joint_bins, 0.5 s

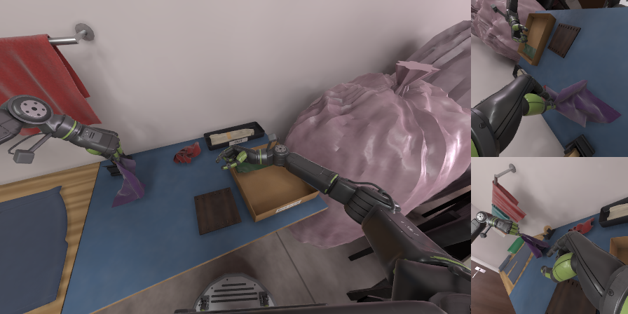R joints 52 30 -66 73 143 -46 -7, 496 29 980, -52 84 -16, 85 53 -1, 12, tips 15 28 125, 15 66 126, 6 44 74, -10 40 66, -22 39 59. L joints 103 71 -103 86 115 -69 -85, 500 400 1024, 30 22 -93, -4 98 22, 0, tips 16 -43 125, 17 -54 126, 6 -45 63, -10 -43 56, -22 -42 50. Torso joints 453. Base. Head -3 46. Camera 104 -2 1423, 69 -4 -72, -5 -100 0

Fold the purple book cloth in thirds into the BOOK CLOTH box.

128 128 128 128 128 128 128 33 128 128 128 128 128 128 128 128 128 128 128 128 128 128 128 155 136 137 138 140 120 150 0 128 128 128 128 128 128 128 128 128 128 128 128 128 128 128 128 128 128 128 128 128
